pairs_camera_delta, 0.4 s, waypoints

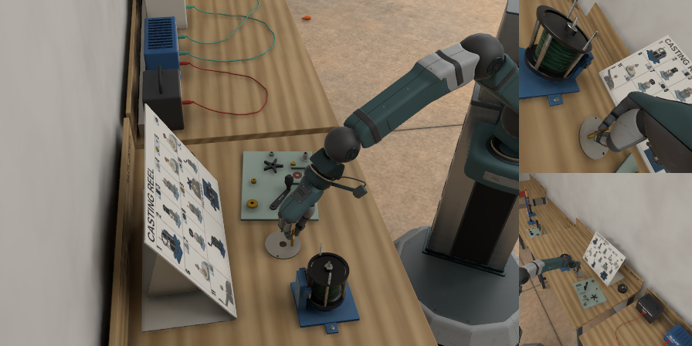R 75 135 1237, -6 69 72, -82 37 -43, 0, tips 16 38 124, 17 55 125, 7 45 62. Base. Camera 969, 0 -75 -66

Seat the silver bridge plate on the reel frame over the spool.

position x=+0 y=+2 z=+1 rotation rx=+0.1 ry=-0.3 rz=-0.3 thumb thumb_x=+0 thumb_y=+11 thumb_z=-4 index index_x=+2 index_y=-11 index_z=-4 middle middle_x=+0 middle_y=+0 middle_z=+0 | base forward=+0 left=+0 turn_left=+0.0
